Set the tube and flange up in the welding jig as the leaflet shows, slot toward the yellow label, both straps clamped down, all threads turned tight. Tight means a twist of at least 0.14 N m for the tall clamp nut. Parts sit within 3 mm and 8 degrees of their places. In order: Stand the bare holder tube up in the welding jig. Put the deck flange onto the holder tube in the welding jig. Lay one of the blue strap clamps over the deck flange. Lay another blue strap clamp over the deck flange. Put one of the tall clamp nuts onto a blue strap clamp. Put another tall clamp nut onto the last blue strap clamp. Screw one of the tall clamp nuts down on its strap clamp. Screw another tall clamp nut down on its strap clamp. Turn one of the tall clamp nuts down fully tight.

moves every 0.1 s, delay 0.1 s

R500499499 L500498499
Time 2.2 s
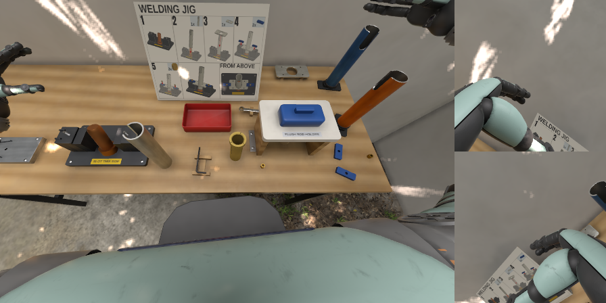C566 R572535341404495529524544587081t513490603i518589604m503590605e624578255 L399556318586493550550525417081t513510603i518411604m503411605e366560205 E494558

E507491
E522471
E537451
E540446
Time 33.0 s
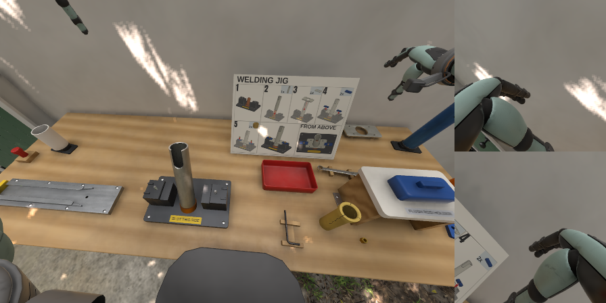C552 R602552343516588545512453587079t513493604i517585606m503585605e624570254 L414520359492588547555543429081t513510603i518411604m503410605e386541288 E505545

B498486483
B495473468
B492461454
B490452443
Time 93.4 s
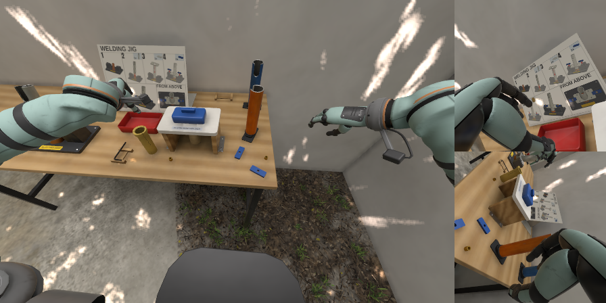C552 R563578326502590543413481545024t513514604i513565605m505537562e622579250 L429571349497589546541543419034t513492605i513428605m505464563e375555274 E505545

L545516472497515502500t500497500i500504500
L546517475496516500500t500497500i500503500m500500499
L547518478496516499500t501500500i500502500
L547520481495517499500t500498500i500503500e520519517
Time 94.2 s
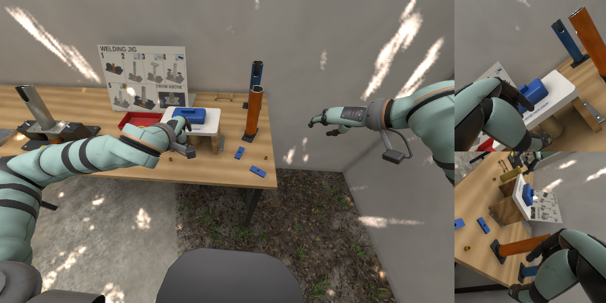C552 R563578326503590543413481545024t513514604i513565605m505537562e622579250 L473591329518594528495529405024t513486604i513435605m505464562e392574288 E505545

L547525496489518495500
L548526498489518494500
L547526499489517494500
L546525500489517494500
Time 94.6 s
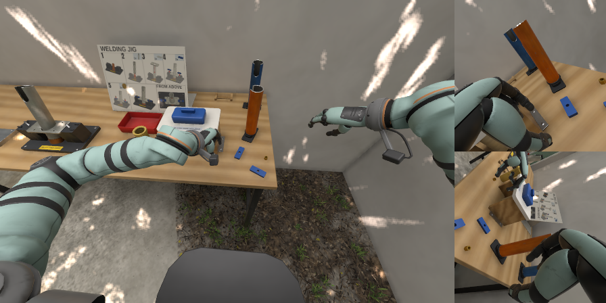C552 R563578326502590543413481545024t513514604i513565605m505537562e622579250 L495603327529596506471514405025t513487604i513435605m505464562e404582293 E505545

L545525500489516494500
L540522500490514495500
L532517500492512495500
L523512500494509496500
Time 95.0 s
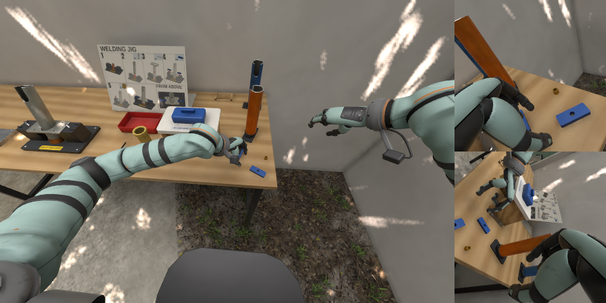C552 R563578326502590543413481545024t513514604i513565605m505537562e622579250 L514614326534593483450502413025t513487604i513435605m505464562e416586296 E505545

L514507500497505497500
L506503500499502498500
hold
hold
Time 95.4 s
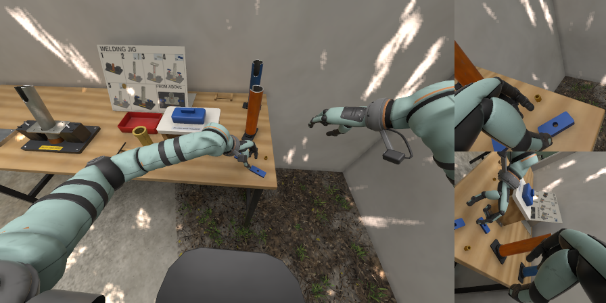C552 R563578326502590543413481545024t513514604i513565605m505537562e622579250 L519617326535591477444500417025t513487604i513435605m505464562e420587296 E505545

L499499499500500500500
L500500499
L503506499
L507513499
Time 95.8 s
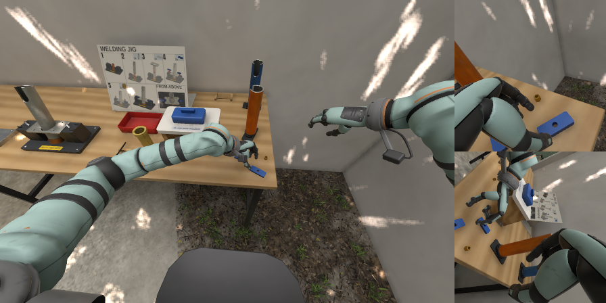C552 R563578326502590543413481545024t513514604i513565605m505537562e622579250 L520619326535591476444500417025t513487604i513435605m505464562e420588296 E505545

L508517499
L509517498
L507515498
L505513497
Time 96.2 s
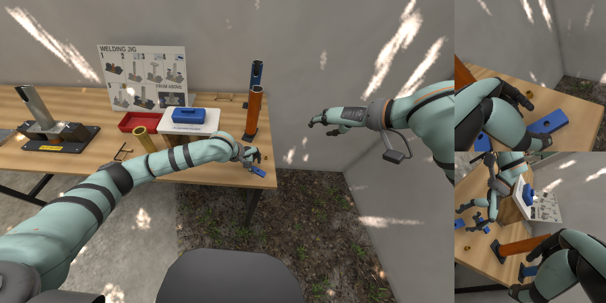C552 R563578326502590543413481545024t513514604i513565605m505537562e622579250 L524626325535591476444500417025t513487604i513435605m505464562e424591295 E505545

L503510497
L503508497
hold
hold
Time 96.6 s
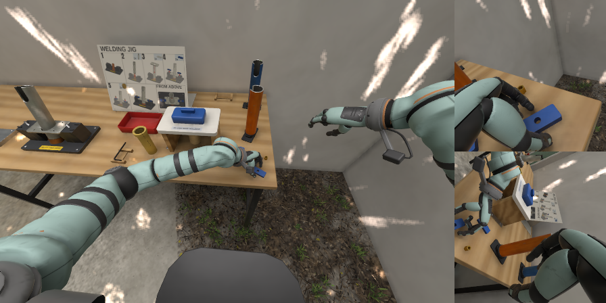C552 R563578326502590543413481545024t513514604i513565605m505537562e622579250 L526631325535591476444500417025t513487604i513435605m505464562e426594293 E505545

L499499499
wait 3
Lt500495500i500505500
hold
Li500505500
Lt499495500i500505500
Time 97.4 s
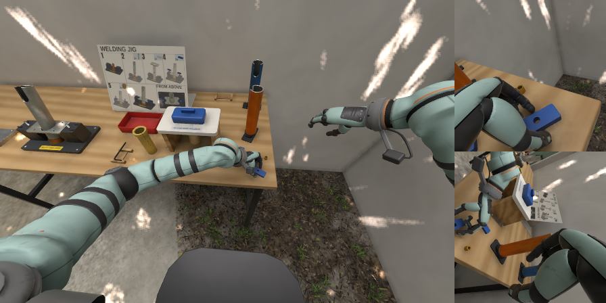C552 R563578326502590543413481545024t513514604i513565605m505537562e622579250 L526631325535591476444500417019t513483605i513439605m505464562e426595293 E505545

Li500505500
Lt499496500i500505500
Lt499495500i500505500
Lt500495500i500501500
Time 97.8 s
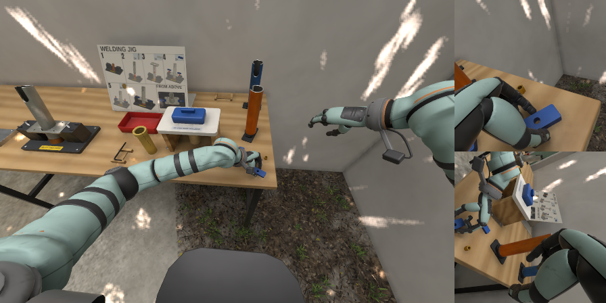C552 R563578326502590543413481545024t513514604i513565605m505537562e622579250 L526631325535591476444500417014t513481605i513444606m505464562e426595293 E505545

Lt499495500i500499500
Lt500496499i501505499
Lt500491497i501512497m500500499
Lt500485495i502517495m500500497
R494502500 L498494500i502514496
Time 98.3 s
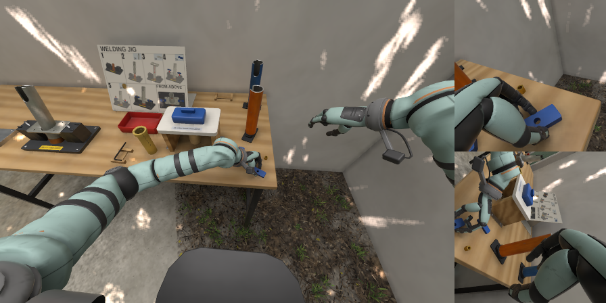C552 R563578326502590543413481545024t513514604i513565605m505537562e622579250 L526631325535591476444500417011t513478605i513446605m505464562e426595293 E505545

R486508502500499501500 L496486501500499500500t500490498i501508498m500500497
R476515505 L492479501501498500500t501493498i501507498m500500497
R467521508500498500500 L487476500503498501500
R460526510499498500500e474524522 L480473499507496502500t501491498i501509497m500500497
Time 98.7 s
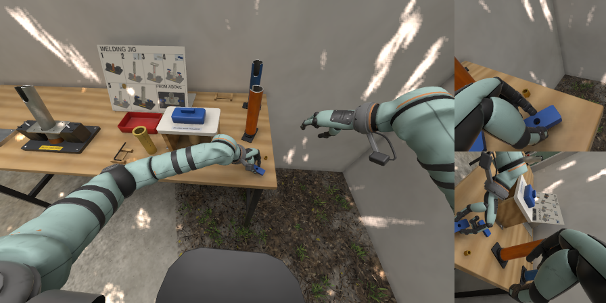C552 R555584328501591542412480544024t513514604i513565605m505537562e617584255 L523625325535591478446501416011t513478604i513446605m505463558e423592295 E505545

R455529511498498500500e468526523 L471470499511493503500t501489498i502510497
R453530511498498498500e466523524 L464467498513492504500t501487497i502512496m500500498
R453531511498499496500e464519524 L460463497514491505500t501486496i502513496m500500498
R453531511497499495500e461517523 L458462498515490505500t502484495i502515495
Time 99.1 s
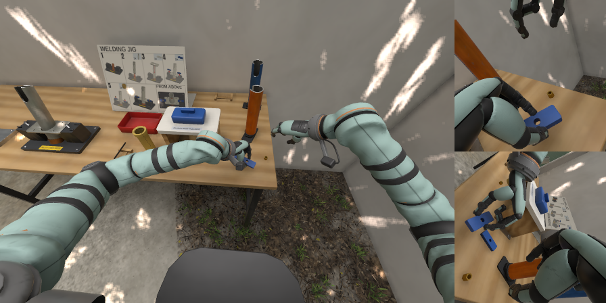C552 R536598334502592539411484542024t513514604i513565605m505537562e602594265 L510611325532595498455513412010t513478604i513446605m505463555e411587293 E505545

R453530511497499494500e460512523 L457462500516490505500m500499498
R456529510497499494500e461508521 L457462503515489505500
R463525509496500494500e465505518 L458464507513489505500
R471518507497500495500 L459465512511490505500
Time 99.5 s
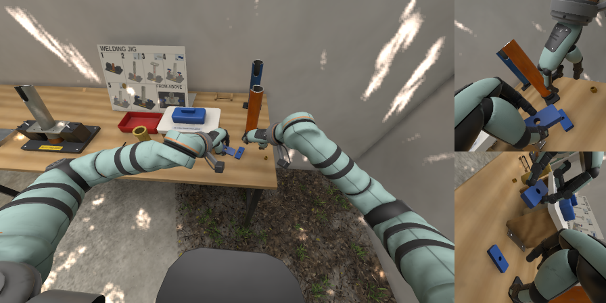C552 R517611339509594534409494541024t513514604i513565605m505537562e586598275 L491595328524594524468531411010t514477604i513446605m506463553e400579291 E505545

R480512504498500496500 L459466516509490504500
R489506502 L460467520508490503500e475473491
R497501500500500499500 L461468524506491503500
L462470527505491502500
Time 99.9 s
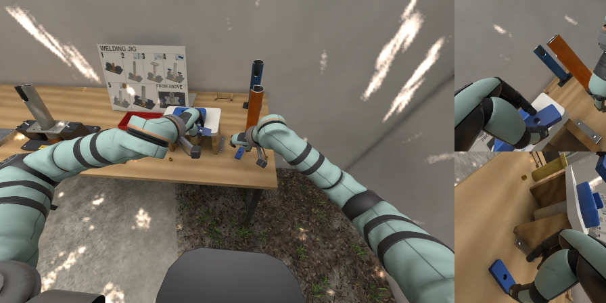C552 R510617341514594531409500542024t513514604i513565605m505537562e580597277 L473581336514591539479542412010t514477604i513446605m506462553e389568287 E505545

R501499499 L464472530504491502500
L468474529502492501500
L472477525502494501500
L479483519502495501500
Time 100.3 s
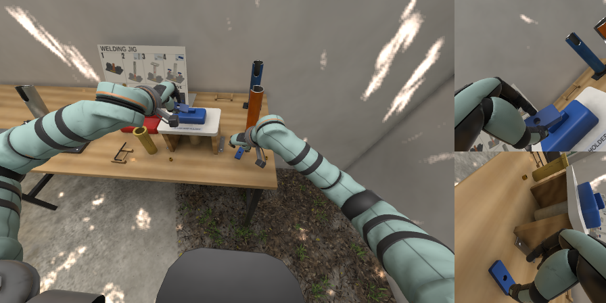C552 R510617341515594531409500542024t513514604i513565605m505537562e580598277 L457570350507589544489545411010t514477604i513446605m506462553e383560283 E505545

L486488513501496500500
L492492506501498500500
L497495501
hold
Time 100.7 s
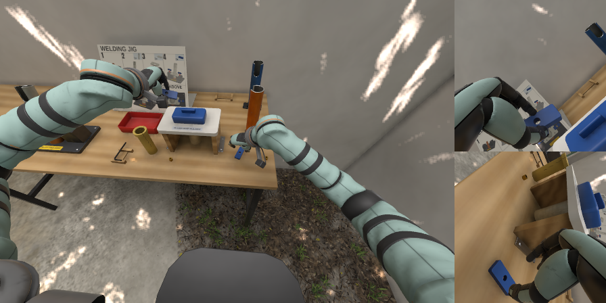C552 R510617341515594531409500542024t513514604i513565605m505537562e580598277 L451566355505589546493546412010t514477604i513446605m506462553e382558283 E505545

L501498499
hold
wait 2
R502498499 L502498498
L503498498
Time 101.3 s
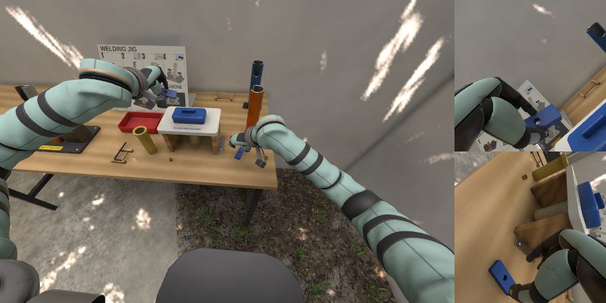C552 R510617341515594531409500542024t513514604i513565605m505537562e580598277 L451566355505589546493546412010t514477604i513446605m506462553e382558283 E505545

hold
L501498499
hold
R500500499 Lt500485496i503516495
R500506502
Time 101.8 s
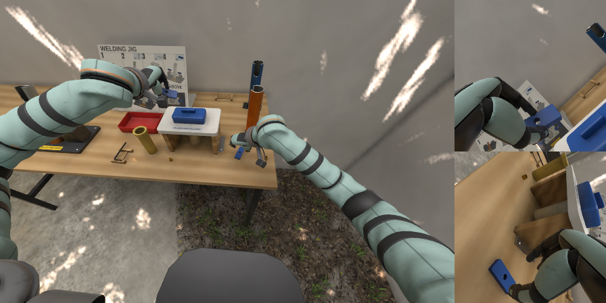C552 R510617341515594531409500542024t513514604i513565605m505537562e581597277 L451566355505589546493546412010t514477604i513446605m506462553e383558283 E505545

R500513505
R500518507501501500500
R500519507
R501516506
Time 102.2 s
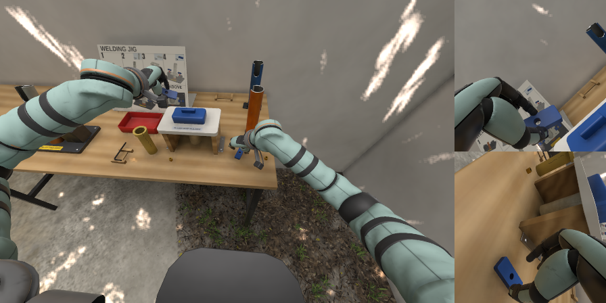C552 R510625344515594531409500542024t513514604i513565605m505537562e579600276 L451566355505589546493546412011t513478604i514447605m506462553e383558283 E505545

R502513504 Lt502484495
R502510503
R502508502
hold
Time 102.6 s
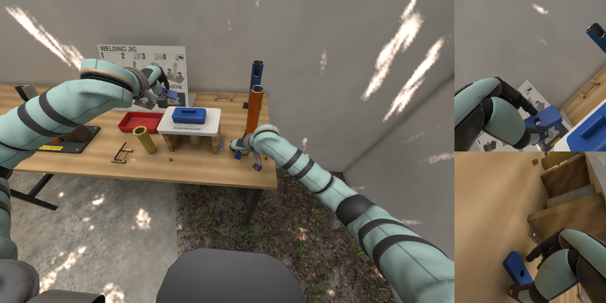C552 R510631346515594531409500542024t513514604i513565605m505537562e578601275 L451566355505589546493546412011t513478604i514447606m506462553e383558283 E505545

R501500499
hold
hold
Rt500504500i500495500
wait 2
Rt500504500i500495500
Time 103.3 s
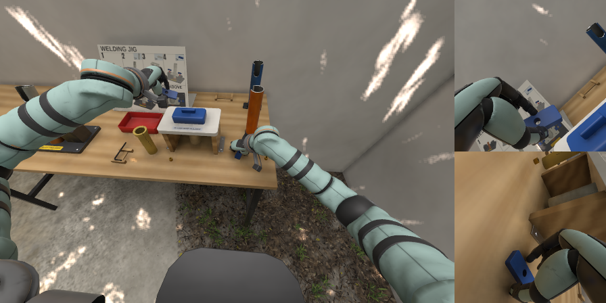C552 R510631346514594532409500542021t513517604i513563605m505537562e578601275 L451566355505589546493546412011t513478604i514447606m506462553e383558283 E505545

Ri500495500 Lt503484495i502516494
Rt500503500i500495500
Rt500504500i500494500
Ri500494500
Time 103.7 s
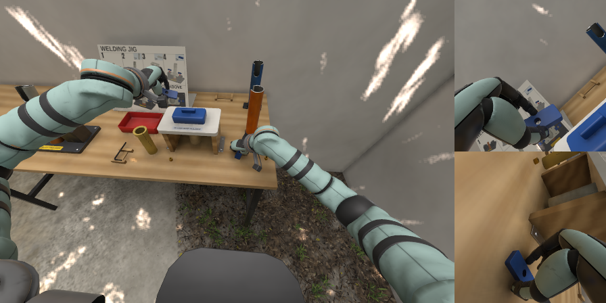C552 R510631346514594532409500542016t512520604i512560606m505537562e578601275 L451566355505589546493546412011t514478604i514447605m506462553e383558283 E505545

Ri501493499
Rt500504500i501492499
hold
Rt500499500i500499500
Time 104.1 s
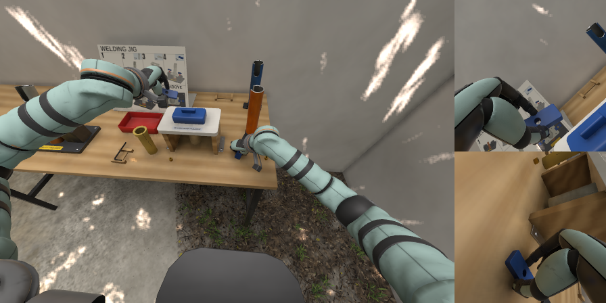C552 R510631346515594532409500542012t512522604i512556605m505537562e578601275 L451566355505589546493546412011t514478604i514447605m506462553e383558283 E505545

Rt501505499i501493498m500500499
Rt501511497i502487496m500500497
Rt502516495i503483494
Ri503485495m500500497
R501494499t502516495m500500497 L499494500
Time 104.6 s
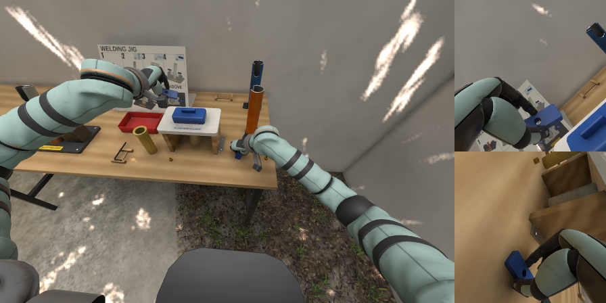C552 R510631346515594532409500542010t512523604i513554605m505537560e578601275 L451566355505589546493546412011t514478604i514447605m506462553e383558283 E505545

R501485497499501501500i502485495 L497488501500499501500
R504477497500503503500t501513497i501487496m500500497 L495483502
R510474497502505505500t501508498i500492498 L493480502501500501500
R519471497503509508500t501510498i501490498m500500498 L494481502501500501500
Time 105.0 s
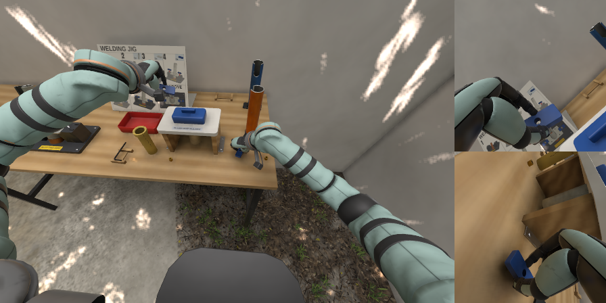C552 R511625346513594531410498544010t513523604i513554605m505537557e579600275 L450562356504589546493546412011t515478604i514447605m506462553e383556283 E505545

R529466498505515512500t502512497i502489497m500500498e519506485 L496486501
R536462499506519515500t501513497i502486496m500500498e520509480 L498491500
R541459499507521517500t501515496i502485495
R542458499507522517500m500501498 L501497499
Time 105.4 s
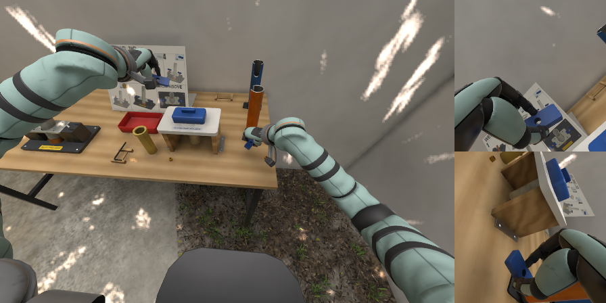C552 R524609345502593537427477564010t513523604i513554605m505537554e590603267 L447556357503588547492547412011t515478604i514447605m506462553e382553283 E505545

R542458499506522515500t501516495
R542457499504523513500
R541457500503524511500
R540457500502524510500
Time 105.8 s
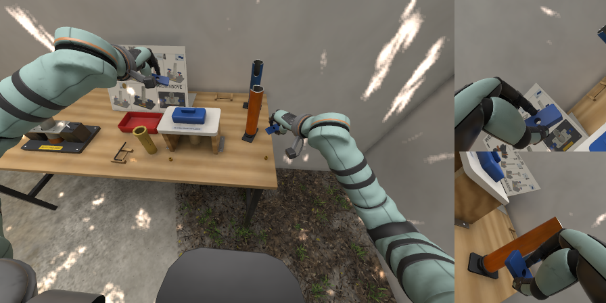C552 R540593345496590544455459579010t513523604i513554605m505538552e594603263 L447556358503588547492547412011t515478604i514447605m506462553e382553283 E505545

R541456500501524508500
R538459500501522507500e497489515
R532464500500519506500
R525472499500515504500
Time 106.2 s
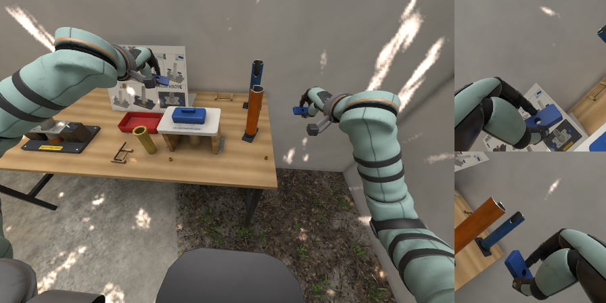C552 R558575346499589546490454588010t513523604i513554605m505538552e595599267 L447556358503588547492547412011t515478604i514447605m506462553e382553283 E505545

R518480499500511502500 Lt501484496
R510487499500507501500
hold
R501497499
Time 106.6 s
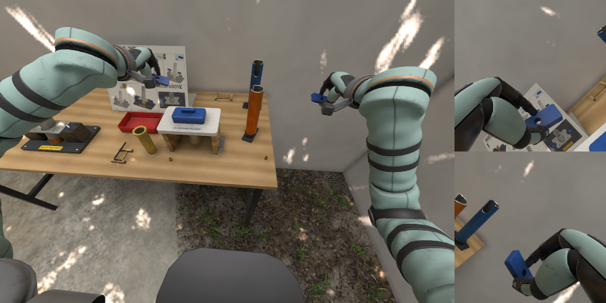C552 R566566346503589546508454588010t513523604i513554605m505538552e594595271 L447556358503588547492547412011t514478605i514447605m506462553e382553283 E505545

hold
hold
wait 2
L499498499
hold
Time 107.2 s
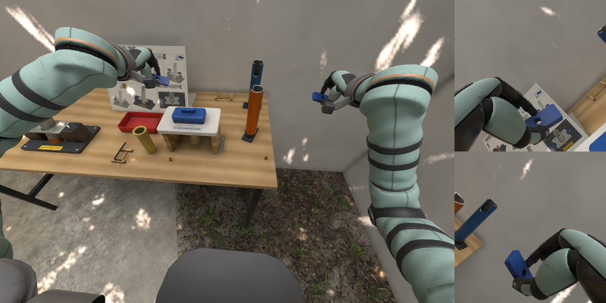C552 R566566346503589546508454588010t513523604i513554605m505538552e594595271 L447556358503588547492547412011t514478605i514447605m506462553e382553283 E505545

hold
hold
B500502500
B500506500
B500512500
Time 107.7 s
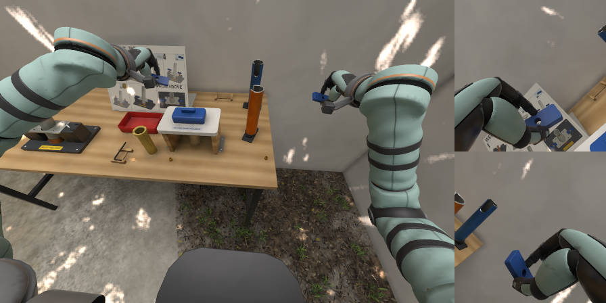C552 R566566346503589546508454588010t513523604i513554605m505538552e594595271 L447556358503588547492547412011t514478605i514447605m506462553e381553283 E505545

R497498499500500500500 B500519500
B500526500
B500532500
B500538500
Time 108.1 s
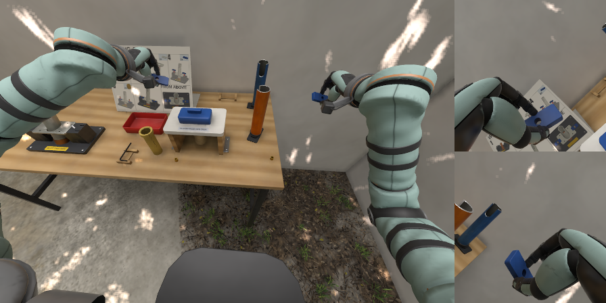C552 R566566346503589546508454588010t513523604i513554605m505538552e593595272 L447556358503588547492547412011t514478605i514447605m506462553e380553283 E505545

B500544500
B500549500
B500553499
B501558499
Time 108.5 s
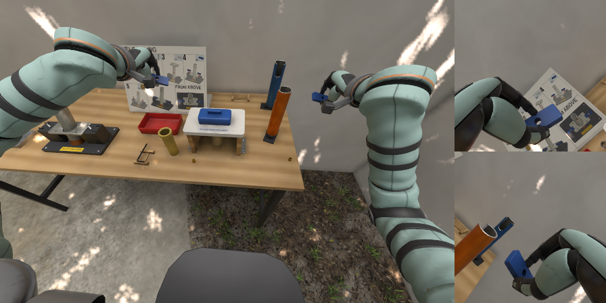C552 R566566346503589546508454588010t513523604i513554605m505538552e590595272 L447556358503588547492547412011t514478605i514447605m506462553e378553283 E505545

B501562500
B500565500
B500567500
B500569500
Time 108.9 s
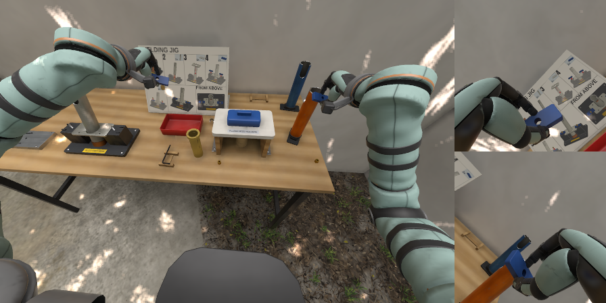C552 R566566346503589546508454589010t513523604i513554605m505538552e594595271 L447556358503588547492547412011t514478605i514447605m506462553e381553283 E505545

B500571500
B500571500
B500571500
B500571500
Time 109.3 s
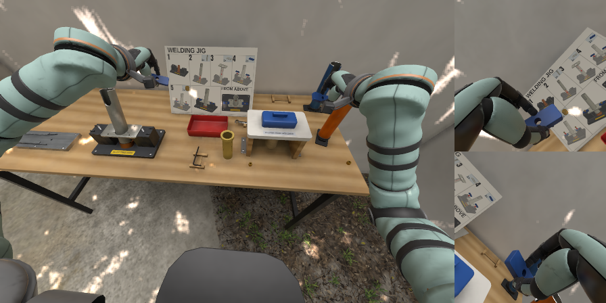C552 R566566346503589546508454588010t513523604i513554605m505538552e594595271 L447556358503588547493547412011t514478605i514447605m506462553e382553283 E505545

B501570499
B501568499
B500565500
B500562500
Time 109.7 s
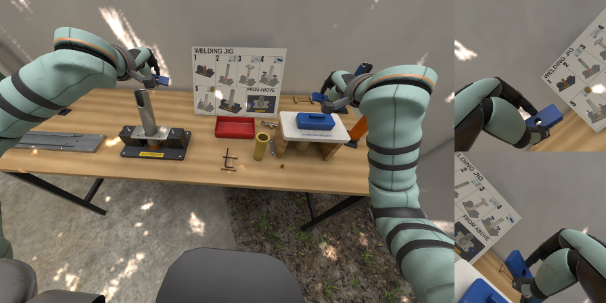C552 R566566346503589546508454588010t513523604i513554605m505538552e591595272 L447556358503588547493547412011t514478605i514447605m506462553e379553283 E505545

B500558500
B500554500
B500549500
B500544500
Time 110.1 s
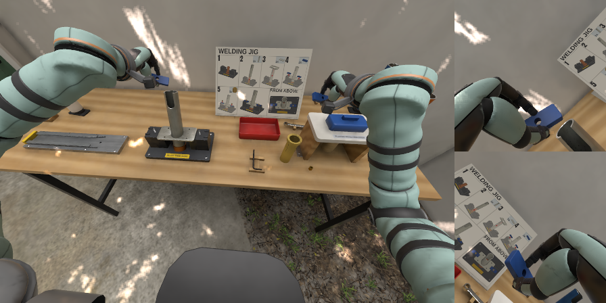C552 R566566346503589546508454588010t513523604i513554605m505538552e592595272 L447556358503588547493547412011t514478605i514447605m506462553e380553283 E505545

B500539500
B500534500
B500527500
B500520500
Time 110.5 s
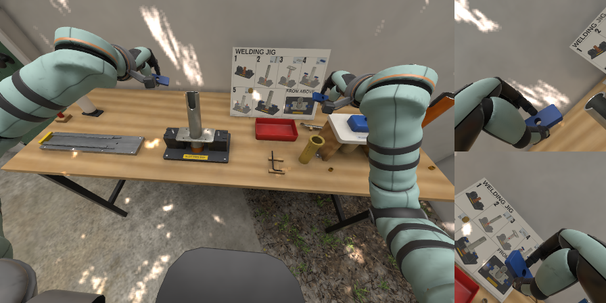C552 R567566346503589546508454588010t513523604i513554605m505538552e594595271 L448556358503588547493547412011t514478605i514447605m506462553e382553283 E505545

B500514499
B500507499
hold
hold
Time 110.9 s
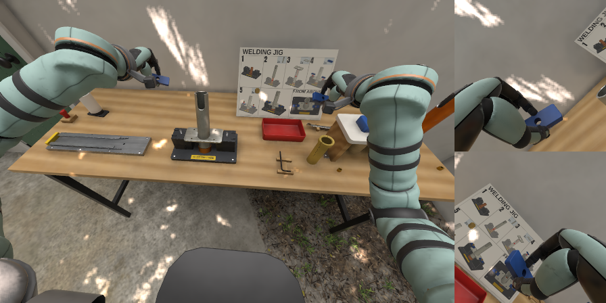C552 R567566346503589546508454588010t513523604i513554605m505538552e595595271 L448556358503588547493547412011t514478605i514447605m506462553e383553283 E505545

hold
hold
hold
L498509499497501497500
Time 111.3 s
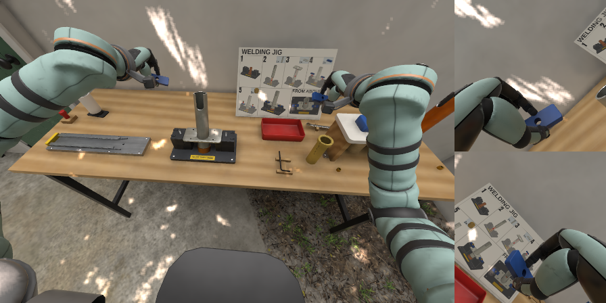C552 R566566346503589546508454588010t513523604i513554605m505538552e594595271 L447556358503588547492547412011t514478605i514447605m506462553e381553283 E505545

L498521500493502494500
L497532501488504491500
L496541502485505489500
L495548502483505487500
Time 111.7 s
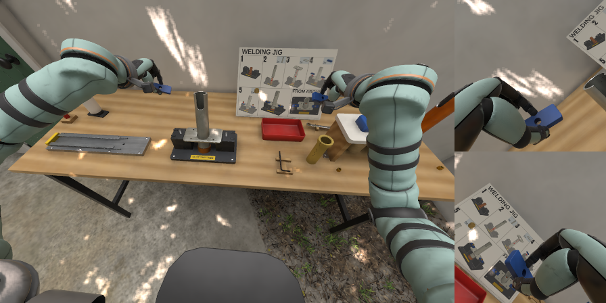C552 R566566346503589546508454588010t513523604i513554605m505538552e594595271 L446565358512592536493537408011t514478605i514447605m506462553e380556281 E505545

L495551503481506485500
L495545503483505486500
L496537502486504488500
L498526500489503492500
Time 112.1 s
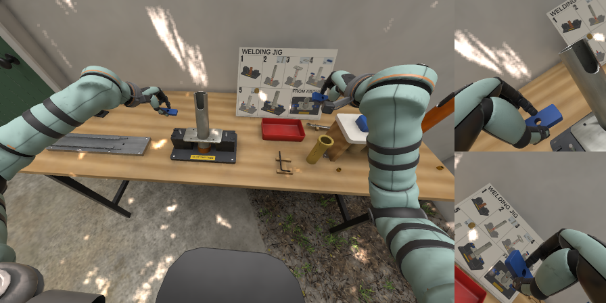C552 R566566346503589546508454588010t513523604i513554605m505538552e594595271 L445588359534594509490513401011t514478605i514447605m506462553e379564277 E505545

L499516499493502495500
L500507499
L500501499
L500498499500500500500
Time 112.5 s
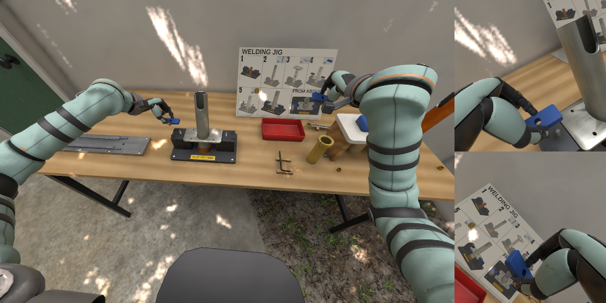C552 R566566346503589546508454588010t513523604i513554605m505538552e594595271 L445596359542591497488503401011t514478605i514447605m506462553e380568277 E505545

Rt500515495i503484494
hold
hold
Rt501516495i502486495 L502500498
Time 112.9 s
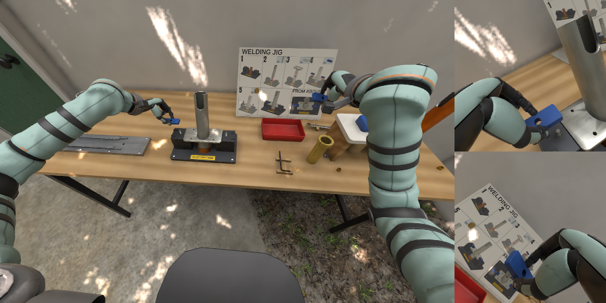C552 R566566346503589546508454588011t512523604i513554605m505538552e594595271 L445596359542591497488502401011t514478605i514447605m506462553e380568277 E505545

L503502498
L503503498
L504503498
L504503498499500500500
